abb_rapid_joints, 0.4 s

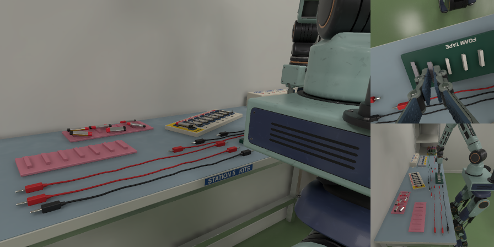R joints 45 35 -4 118 5 27 -52, 315 -317 53, 0 0 -100, 0 100 0, 8. Torso joints 398. Base. Camera -188 500 284, 77 -58 -27, -60 -80 4
MoveAbsJ [45.1,35.0,-3.6,117.6,4.7,27.3,-52.2], vmax, fine, tool0;
g_MoveTo 7.5;
Set_torso [398.2];
Set_base [0.0,0.0,0.0];

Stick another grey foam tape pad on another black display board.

MoveAbsJ [38.6,36.7,-3.0,108.3,3.6,35.1,-47.9], vmax, fine, tool0;
g_MoveTo 7.0;
Set_base [-0.1,0.0,0.0];
